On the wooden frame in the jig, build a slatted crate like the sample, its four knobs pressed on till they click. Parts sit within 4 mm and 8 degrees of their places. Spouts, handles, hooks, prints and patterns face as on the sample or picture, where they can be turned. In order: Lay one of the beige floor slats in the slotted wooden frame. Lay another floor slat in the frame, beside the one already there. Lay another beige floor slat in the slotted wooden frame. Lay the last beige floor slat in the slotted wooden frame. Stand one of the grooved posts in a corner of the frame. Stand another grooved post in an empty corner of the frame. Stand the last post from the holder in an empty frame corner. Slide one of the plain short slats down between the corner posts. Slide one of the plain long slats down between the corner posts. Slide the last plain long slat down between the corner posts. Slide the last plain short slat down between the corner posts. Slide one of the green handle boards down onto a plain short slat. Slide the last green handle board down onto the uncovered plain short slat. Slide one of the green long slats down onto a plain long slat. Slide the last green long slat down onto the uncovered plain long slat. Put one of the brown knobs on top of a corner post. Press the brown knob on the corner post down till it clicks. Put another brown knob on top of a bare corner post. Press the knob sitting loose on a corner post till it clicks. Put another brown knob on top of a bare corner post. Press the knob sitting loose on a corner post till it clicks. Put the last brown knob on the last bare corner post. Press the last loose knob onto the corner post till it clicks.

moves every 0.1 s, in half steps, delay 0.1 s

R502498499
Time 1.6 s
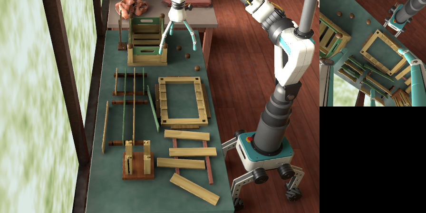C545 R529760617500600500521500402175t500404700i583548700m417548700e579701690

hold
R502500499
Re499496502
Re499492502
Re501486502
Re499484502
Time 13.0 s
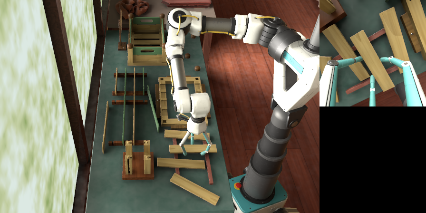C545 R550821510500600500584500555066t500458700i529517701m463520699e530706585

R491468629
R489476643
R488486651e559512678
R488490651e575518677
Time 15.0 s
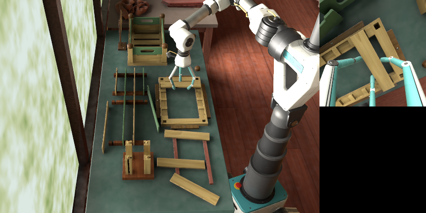C545 R540824616500600499584500555066t500458700i529517701m463520699e603718670

R502500501502500501500
hold
hold
hold
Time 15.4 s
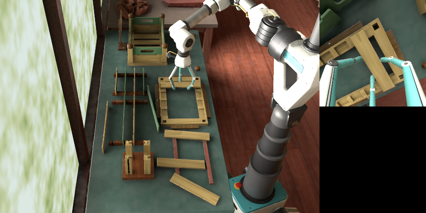C545 R540824617500600500584500555066t500458700i529517701m463520699e603718670

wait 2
R501500496502498501500
R500504494504498499500
R500506494
hold
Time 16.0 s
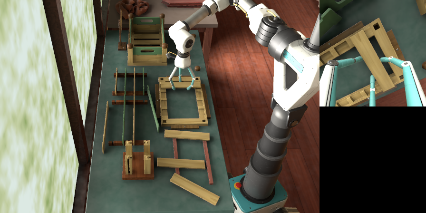C545 R539825616500600501583499556066t500458700i529517701m463520699e601718669

R502506499502500501500
R502508499
R502512499
R502510499
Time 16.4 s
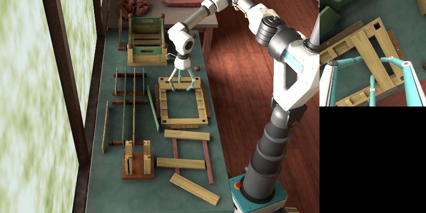C545 R539826616500600502583498556066t500458700i529517701m463520699e600717669

R502506499
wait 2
R503498497
R504498495i499499500
Ri501500500m499500500
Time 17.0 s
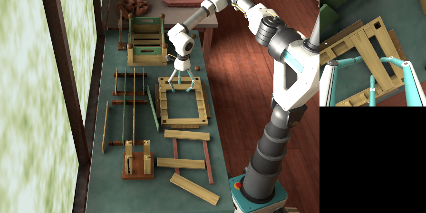C545 R539828616500600502583498556066t500458700i530517701m463520699e599717668

Rt500499500i501501500m499501500
R501496496t500497500i501501500m498501500
Rt500499500m499501500
Rt500501500m501500500
Rm502499500
